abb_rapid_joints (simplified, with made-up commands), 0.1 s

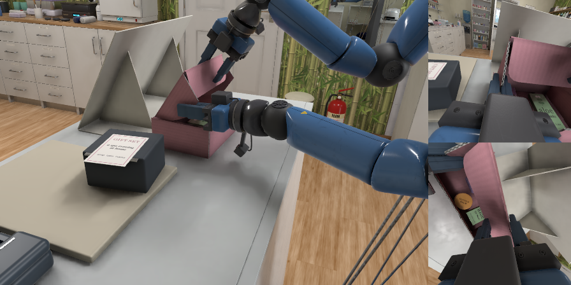R joints -37 24 99 -13 -93 -71, 574 89 169, 53 12 -84, 82 19 54, 43. L joints -12 -17 106 -79 -26 79, 539 214 108, 97 23 -9, 23 -97 -1, 6. Torso joints 762. Base. Camera 19 720 381, 58 -68 -44, -75 -66 3
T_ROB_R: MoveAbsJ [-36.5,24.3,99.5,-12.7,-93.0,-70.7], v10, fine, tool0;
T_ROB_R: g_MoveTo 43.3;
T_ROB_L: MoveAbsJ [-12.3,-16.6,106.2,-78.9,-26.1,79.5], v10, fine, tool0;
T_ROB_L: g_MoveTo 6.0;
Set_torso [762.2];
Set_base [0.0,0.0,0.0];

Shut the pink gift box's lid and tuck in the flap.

T_ROB_R: MoveAbsJ [-36.5,24.1,99.5,-12.8,-92.6,-70.5], v10, fine, tool0;
T_ROB_R: g_MoveTo 43.1;
T_ROB_L: MoveAbsJ [-12.0,-16.8,106.5,-78.4,-25.4,78.9], v20, fine, tool0;
T_ROB_L: g_MoveTo 24.0;
Set_base [-0.2,0.0,0.0];
